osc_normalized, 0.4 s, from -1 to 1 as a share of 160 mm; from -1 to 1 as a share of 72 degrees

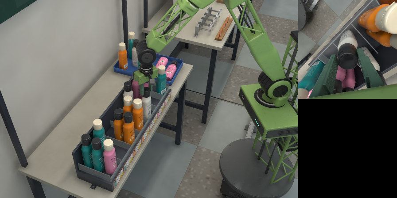R 750 -17 228, 0 0 -100, 90 43 0, 43. Base. Camera 960 1293 1374, -13 -73 -67, -99 17 0

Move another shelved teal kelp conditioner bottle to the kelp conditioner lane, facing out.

[0.000, 0.000, 0.000, 0.000, 0.000, 0.000, -0.12, 0.000, 0.000, 0.000]
